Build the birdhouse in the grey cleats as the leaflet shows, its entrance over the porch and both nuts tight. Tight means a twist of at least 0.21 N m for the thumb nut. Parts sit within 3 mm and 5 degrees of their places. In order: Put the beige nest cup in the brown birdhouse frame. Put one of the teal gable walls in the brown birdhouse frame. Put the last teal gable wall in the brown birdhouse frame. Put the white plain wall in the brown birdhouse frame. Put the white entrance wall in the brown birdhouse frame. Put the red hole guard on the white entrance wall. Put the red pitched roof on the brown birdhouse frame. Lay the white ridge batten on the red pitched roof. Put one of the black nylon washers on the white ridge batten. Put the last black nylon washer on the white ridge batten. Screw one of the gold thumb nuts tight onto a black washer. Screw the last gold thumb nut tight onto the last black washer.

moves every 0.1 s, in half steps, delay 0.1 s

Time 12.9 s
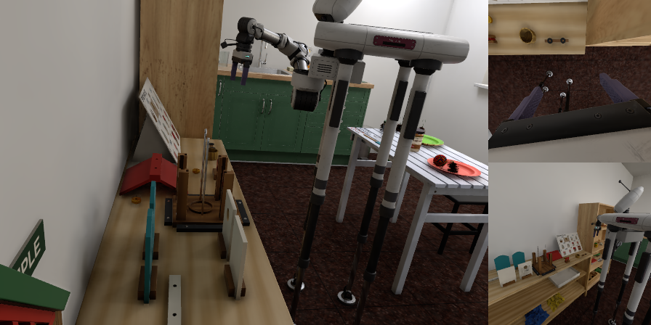C521 R499564660494600497462501593110e569530719

hold
R500496500
R500482500e500482500
R500466500e500466500
R500454500e500456500
R500450500e499454498
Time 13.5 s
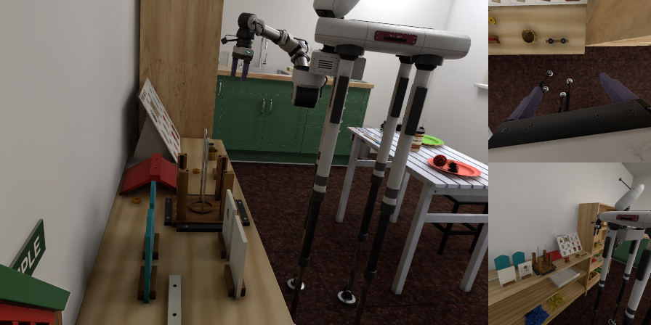C521 R499558660494600497462501593110e569526719

R500452500e499456498
R500460500e500460500
R500460500e500460500
R500462500e500460500
R500462500e500460500
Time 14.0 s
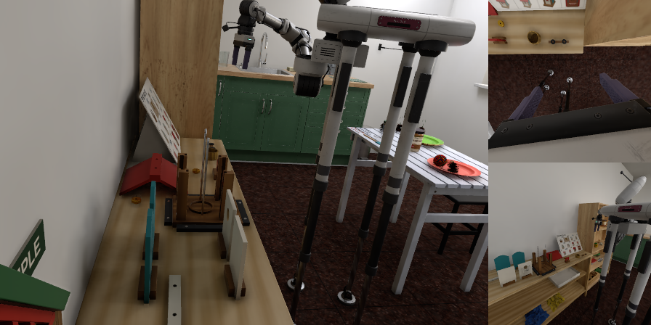C521 R499546660494600497462501593110e568514719

R500468500e501462502
R500482500e501474502
hold
hold
R500498500
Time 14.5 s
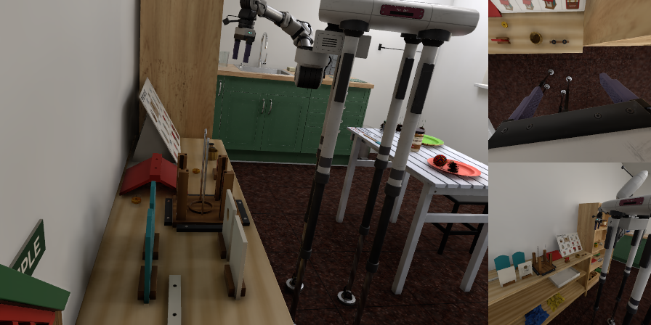C521 R499541660494600497462501593110e569507719

hold
hold
B500501501
B499504502
B498509505
B498513508
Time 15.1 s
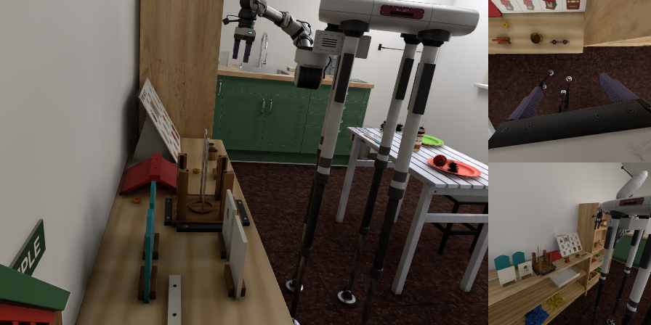C521 R498540659494600497462501592110e568507718

B497517510
B496521512
B495525514
B495528516
B494531518
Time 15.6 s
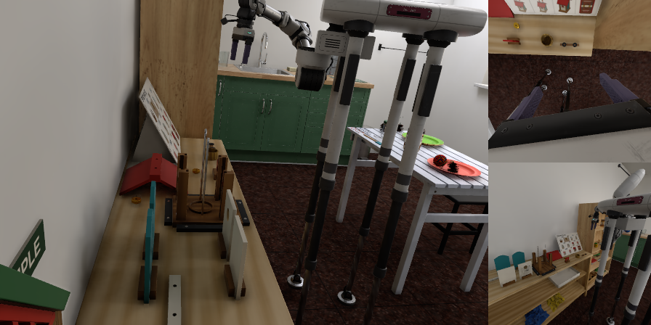C521 R497540644494600496458501591110e564507706

B493534520
B493537522
B492539523
B492541523
B492542524
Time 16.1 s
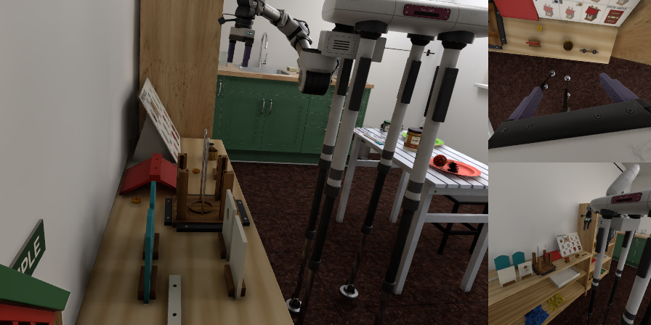C521 R496540614494600496451501587110e558507681

B491543525
B491543525
B491543525
B491543525
B492542525
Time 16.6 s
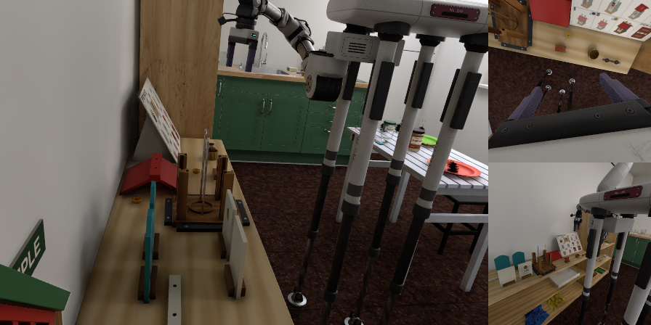C521 R498540577494600496443501582110e554507650

B492541524
B492540523
B492538522
B493535521
B494532519
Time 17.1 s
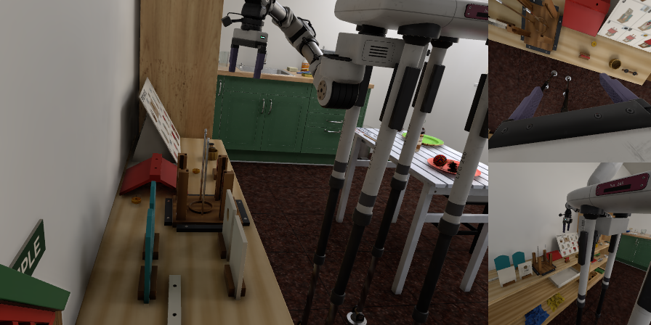C521 R503540543495600495436501577110e552507620

B495530517
B495527515
B495523514
B496518511
B497514509
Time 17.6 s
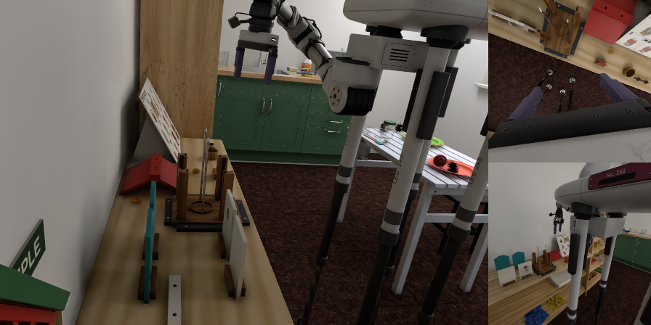C521 R509540519495600495431500573110e552507600

B498511506
B499507504
hold
hold
R499502505500500500460
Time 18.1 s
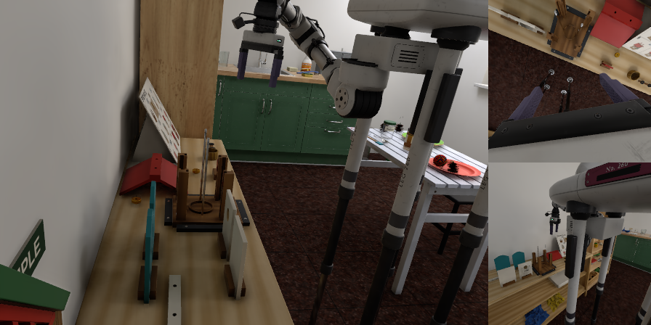C521 R511540511495600495430500571110e553507593

R492516523501500502460
R483532547501502506460
R477544571505504513460
R470552584509504520460
R468556588512504525460
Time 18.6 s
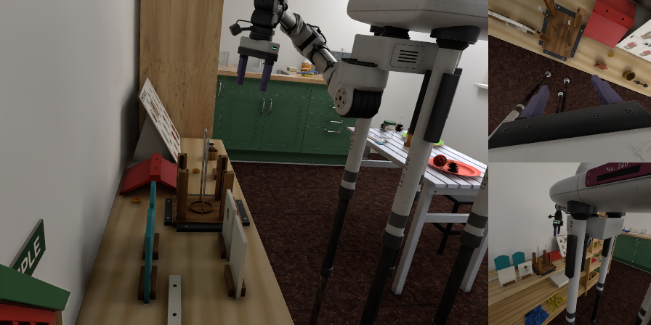C521 R507547521490599497431496572074e559513598

R467556591514506524461
R468554592514506520500
R470554591511506512500
R470556589508508507500
R472556588506508503500
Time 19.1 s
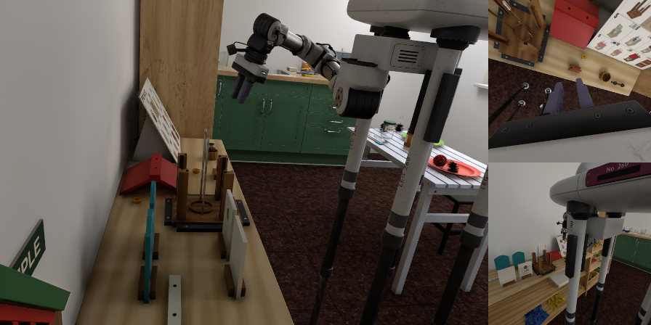C521 R499562546473596508437476574025e575527606

R473556589505508501500
R473556589505508501500
R471556590506508503500
R471558590505508501500
R472560588502508499500
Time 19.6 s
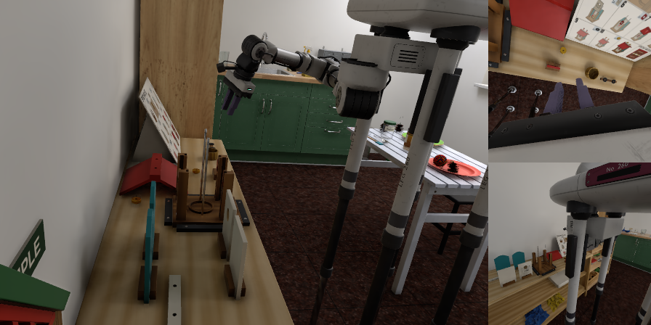C521 R491578571472595515443471577025e585538608

R475562584499508494500
R479568579492506486500
R480574574484504477500
R484582565481504472500
R488584555481504472500
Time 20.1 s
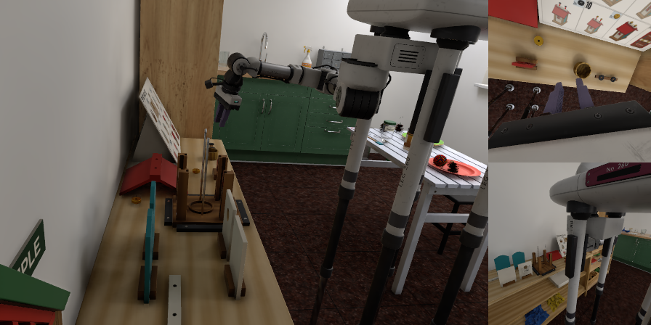C521 R486596593483598511445481581025e583546608

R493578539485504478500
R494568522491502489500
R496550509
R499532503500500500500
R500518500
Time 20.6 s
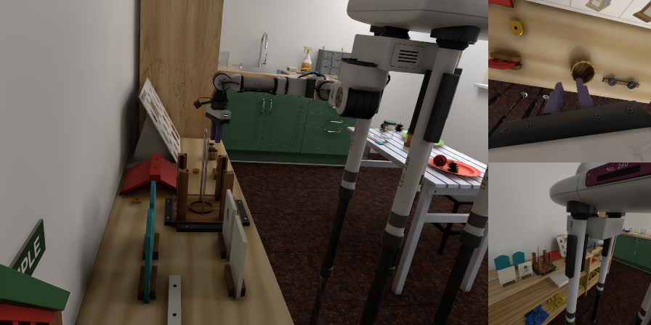C521 R484616602500600500445500584025e575553607

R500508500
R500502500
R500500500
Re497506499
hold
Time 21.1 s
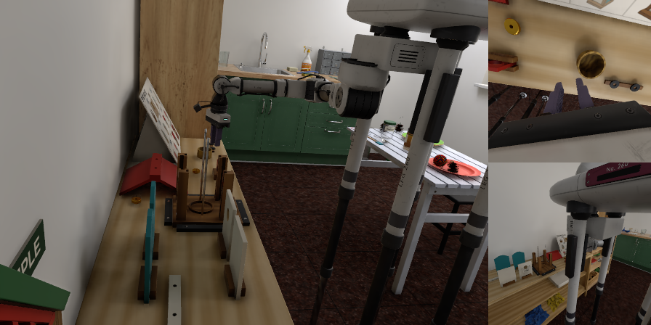C521 R484618602500600500445500584025e575555607

hold
hold
R487484510500490500500
R476470518500478500500
R473472520500472500500
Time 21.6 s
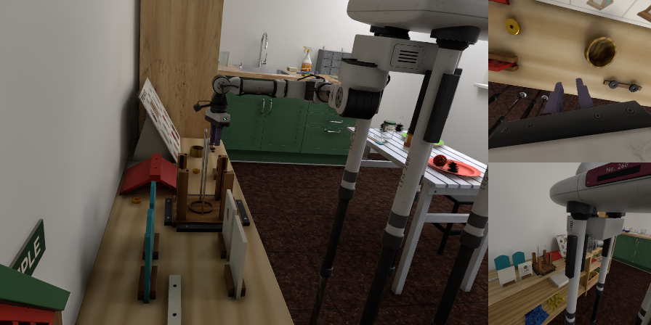C521 R483617603500600500443500582025e574555607

R475486517500474500500
R482506513502478499500
R490524506502484499500
R497530502500492500500
R499524503
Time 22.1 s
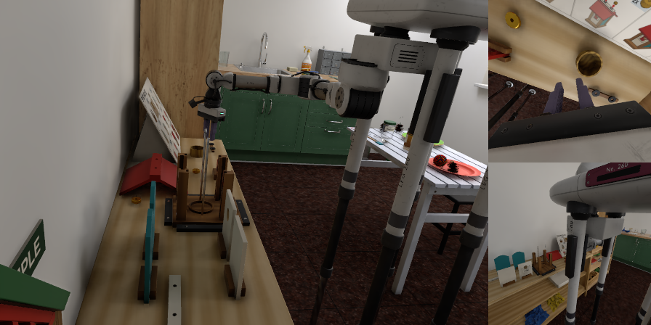C521 R477616607501600500426500568025e568553606

R500516500
R500508500
hold
R500500500
hold
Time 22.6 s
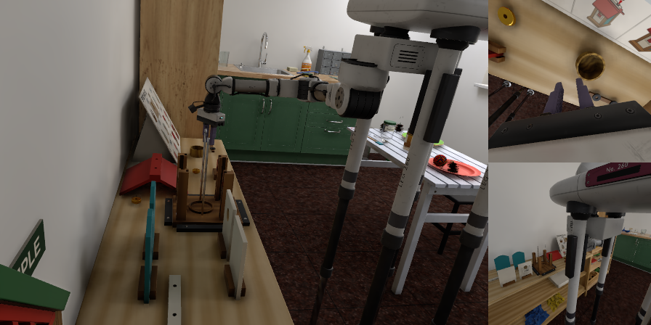C521 R477619607500600500426500567025e567555606

hold
hold
hold
R501500497
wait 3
R484506505
R470514508501500502500
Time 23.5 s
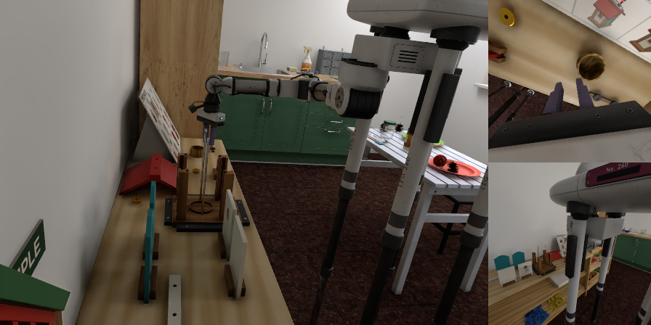C521 R477619607500600500426500567025e568555606

R471522505
R481526504
R491528501
R498528501
R500530500
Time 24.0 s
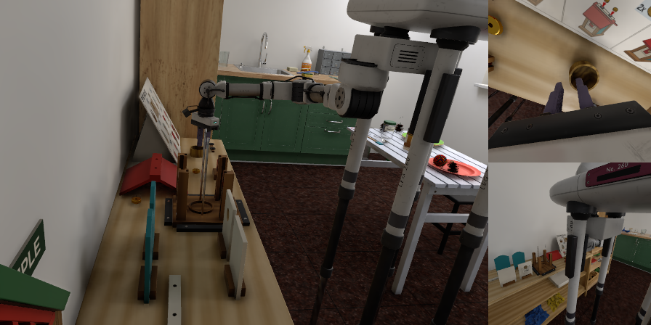C521 R471625608500600500426500567025e562557604

R497528499
R497516499
hold
hold
R503500501500500500475
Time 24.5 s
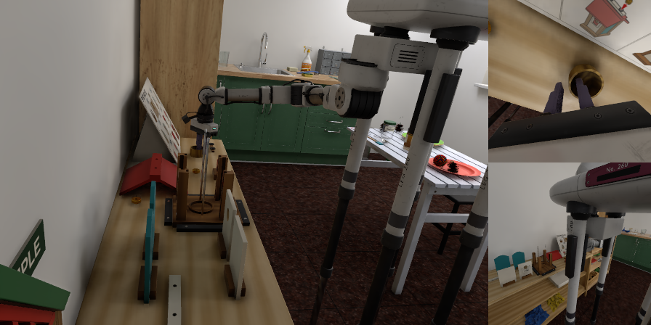C521 R471630608500600500426499567025e561560604

hold
R500500500
hold
hold
hold
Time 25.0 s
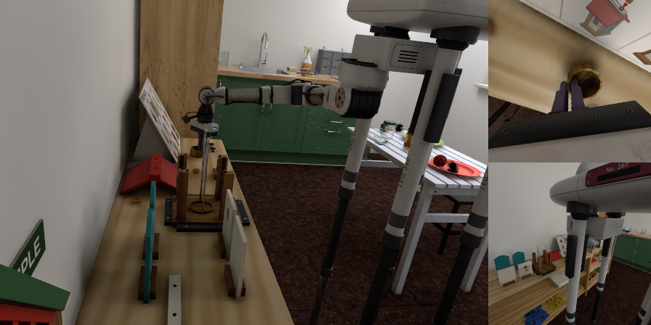C521 R471630608500600500426499567006e562560604

hold
hold
R501472497501498502500
R500442493503496505500
R501420478510492513500e532472511
R503412461516490521500
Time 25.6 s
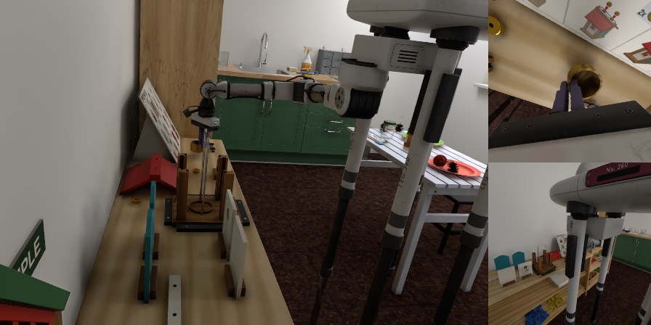C521 R471622607496600503424496565006e563557605

R503412445520486527500
R505420432522484531500
R506428423518484524500
R509436416512482516500
R512442412506478506500
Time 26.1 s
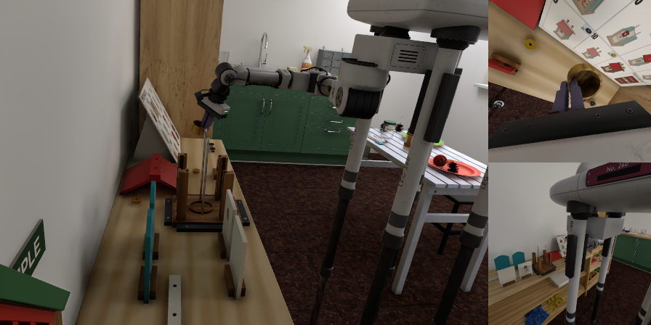C521 R472600589472594518421466551006e575548608

R514448409502476499500
R515450406501472495500
R515450406501470495500
R515452406501470495500e465472492
R515452406502470496500e463476492
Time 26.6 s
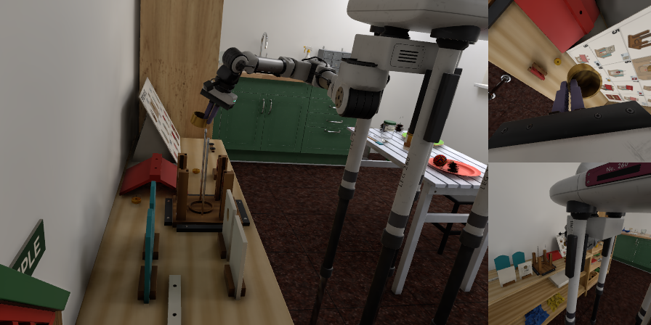C521 R477584561468594513410466526006e569537606

R515452406502470496500e455472487
R515450406502470496500e455468487
R515452406501470497500e453470483
R515452406501472497500e449468479
R517452405500474496500e444468475
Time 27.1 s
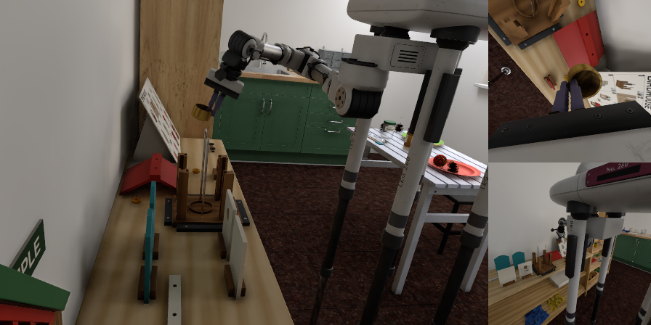C521 R480572538468595506405468502006e559531603

R517452405499476494500e437468467
R519454406498480485500
R521458405497482474500
R523462404498484469500
R523468404500486468500
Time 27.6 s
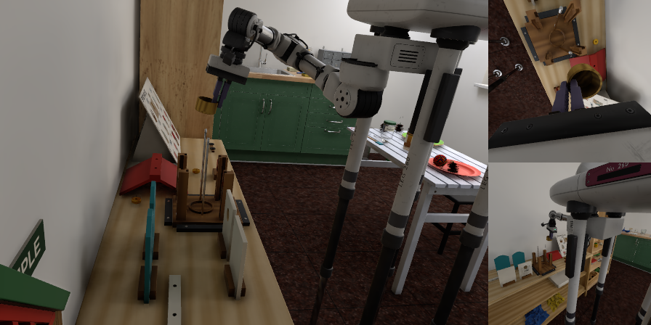C521 R485559512482598499403482483006e541521592

R519484413501488474500
R515502429502492483500
R510518457502494492500
R505528481
R501532495
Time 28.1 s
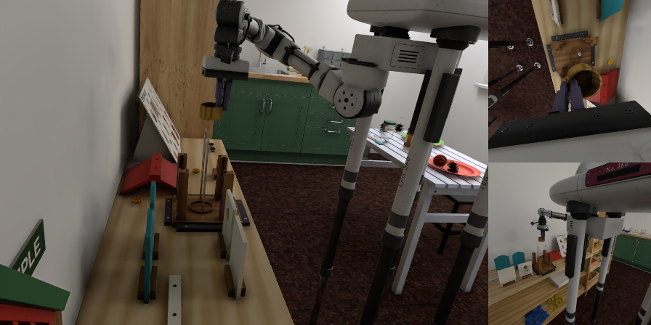C521 R490559493499600500403499474006e524515577

R500528500
R498520501
R500512500
hold
hold
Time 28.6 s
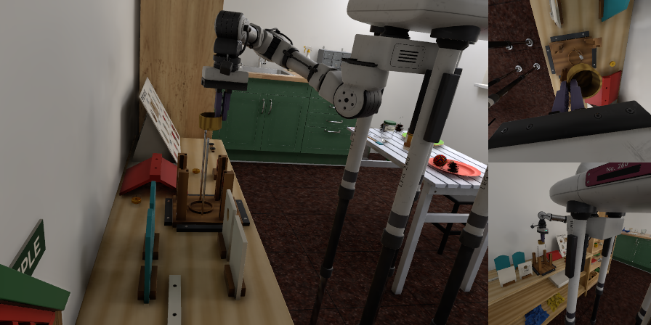C521 R490564493499600500403499474006e523518577

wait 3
R494522506498500501500
R489546509497502502500
R491568505
R498580501498500501500
R499586498
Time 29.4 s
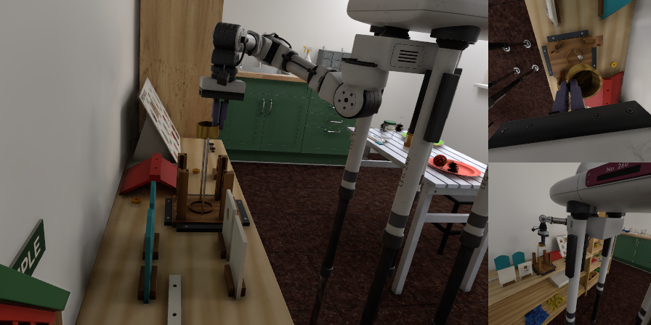C521 R488574494498600499403498475006e523523579

R500586500
R500584500
R502584499
R502586499
R499586498
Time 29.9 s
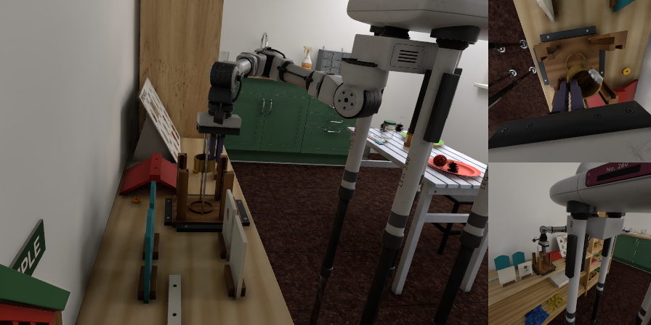C521 R488600494498600499403498475006e521536580

R499582498
R500574500e496546500
R500556500e498536501
R500538500
R500520500
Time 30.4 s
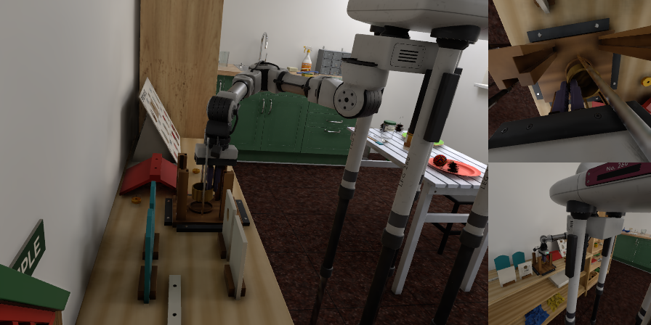C521 R488618494498600499403498475006e519545579

R500508500
R500504500499500498500
hold
hold
hold
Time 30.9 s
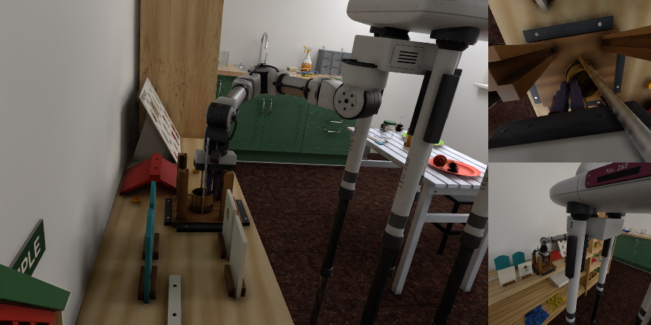C521 R488621494498600498403498474006e519547579

hold
R501502502503500501500
R501504502
R500506500502500499500
R500506500
R500508500
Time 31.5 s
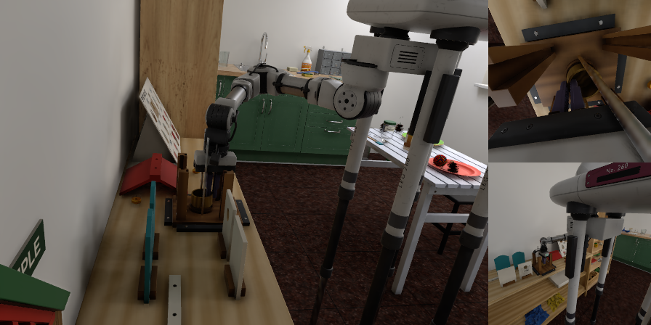C521 R488622494499600500403499475006e519547579

R500510500
R500512500
R500510500
R500506500
hold
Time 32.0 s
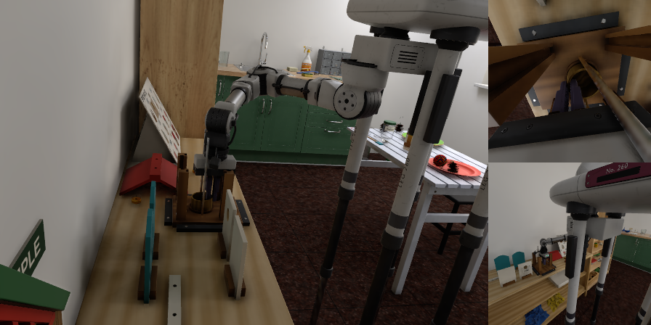C521 R488625494499600500403499475006e519548578

hold
R500500500500500500520
hold
hold
hold
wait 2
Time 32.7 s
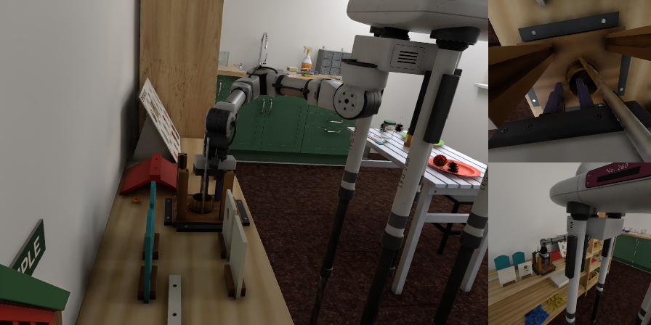C521 R488625494499600500403499474026e519548578

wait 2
R500468500
R500434500
R501410502
R501398502
R501392502
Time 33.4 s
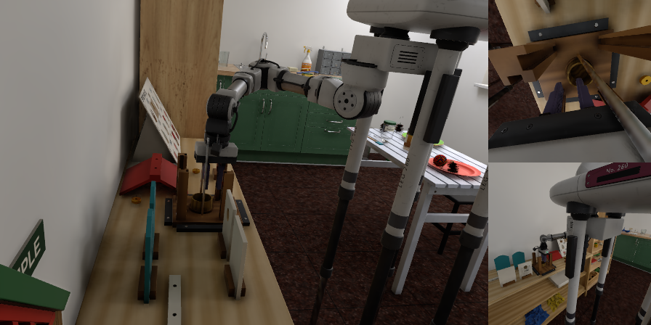C521 R488613494498600500403498475026e519541579

R500392500501500502500e507452500
R496392498499500505500
R493394495494502510500
R486394487491502521500
R478396478489502529500
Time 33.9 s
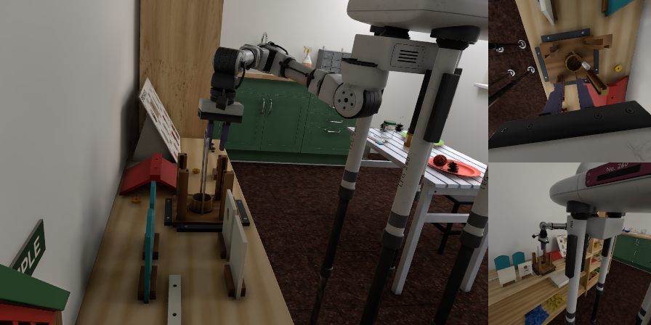C521 R487583494494600497403493475026e523528580

R468402461489504529500
R457414446491504528500
R447440429492504518500
R443468417492504509500
R440496412491502501500
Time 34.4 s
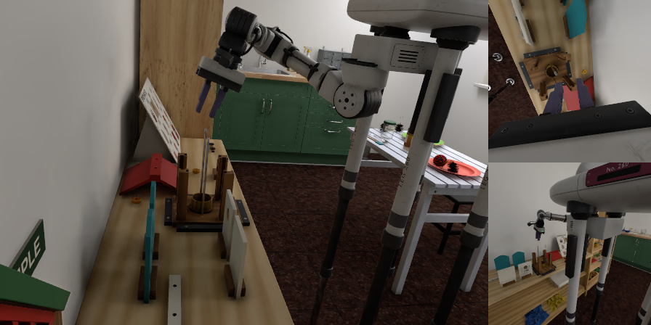C521 R478559481470595490407468480026e521516574

R441516410490502494500
R443532410486500480500
R450542413484498468500
R456556419482498462500
R463568429484496461500
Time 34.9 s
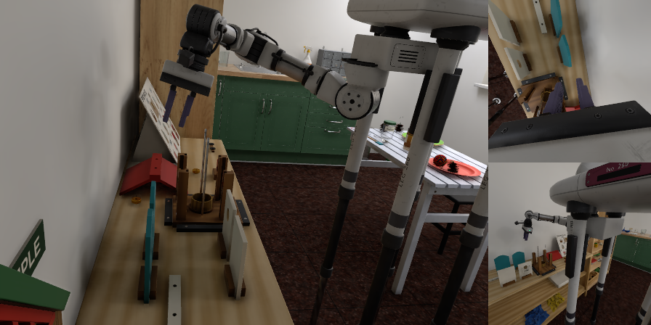C521 R463563457482596480404479484026e506521553

R476574451487496470500
R488570475490500483500
R497552490493500492500
R499534498
R500520500
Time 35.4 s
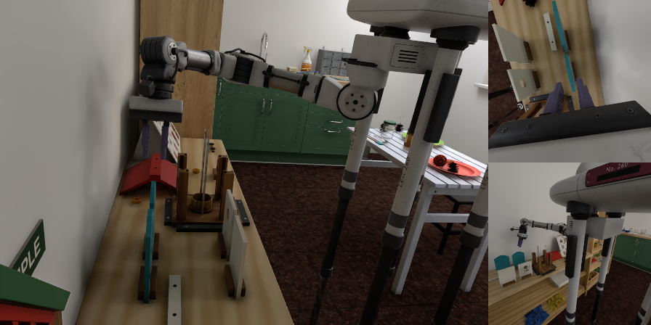C521 R457580446505595470401500483026e499536542

R500510500
R500504500
hold
hold
R498518501
